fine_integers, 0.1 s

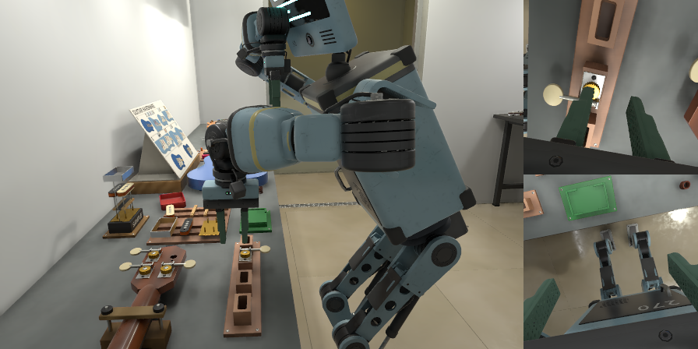R 298 17 339, 0 0 -100, 0 -100 0, 110. L 417 334 91, 1 0 -100, 100 -3 1, 34. Base. Camera 376 1026 430, -3 -96 -28, -100 4 -4
29836,1651,33928,-31405,7,-8,11000,41713,33371,9120,22527,21795,98,3432,0,0,0

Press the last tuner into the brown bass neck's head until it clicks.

29883,1646,33884,-31409,8,-6,11000,39736,32524,8009,22551,21824,-24,3432,4,-1,0
